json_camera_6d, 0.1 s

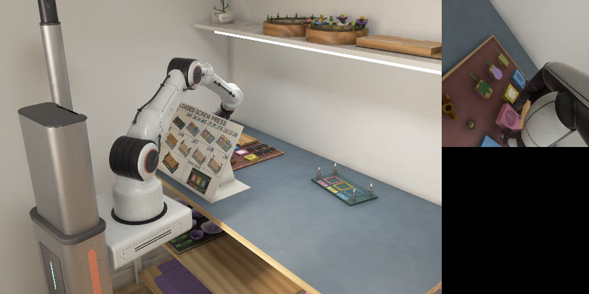R 14 -43 2067, 25 80 54, -59 -32 74, 20, tips 21 37 176, 21 95 178, 9 61 95, -14 57 85, -30 58 76. Base. Camera 799, -1 -92 -38
{"arm": {"position": [0.014, -0.043, 2.067], "rotation": [-0.766, 0.510, -0.392, -0.591, -0.317, 0.742], "gripper": 0.020, "thumb": [0.021, 0.037, 0.176], "index": [0.021, 0.095, 0.178], "middle": [0.009, 0.061, 0.095], "ring": [-0.014, 0.057, 0.085], "little": [-0.030, 0.058, 0.076]}, "base": [0.000, 0.000, 0.000]}

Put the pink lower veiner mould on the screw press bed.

{"arm": {"position": [0.030, -0.064, 2.042], "rotation": [-0.766, 0.507, -0.394, -0.591, -0.316, 0.742], "gripper": 0.005, "thumb": [0.021, 0.045, 0.175], "index": [0.022, 0.088, 0.177], "middle": [0.009, 0.061, 0.091], "ring": [-0.014, 0.058, 0.081], "little": [-0.030, 0.059, 0.073]}, "base": [0.000, 0.000, 0.000]}
